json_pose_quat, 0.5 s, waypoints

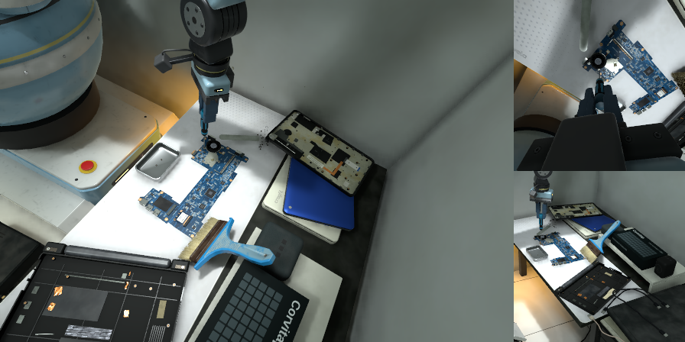R 569 55 139, -2 -2 -100, 77 -63 0, 17. Camera 796 -333 595, -11 56 -82, 89 43 17
{"arm": {"position": [0.569, 0.055, 0.139], "rotation": [0.007, 0.904, 0.428, -0.014], "gripper": 0.017}}

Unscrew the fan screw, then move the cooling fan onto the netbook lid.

{"arm": {"position": [0.564, 0.058, 0.137], "rotation": [0.009, 0.658, 0.753, -0.009], "gripper": 0.000}}
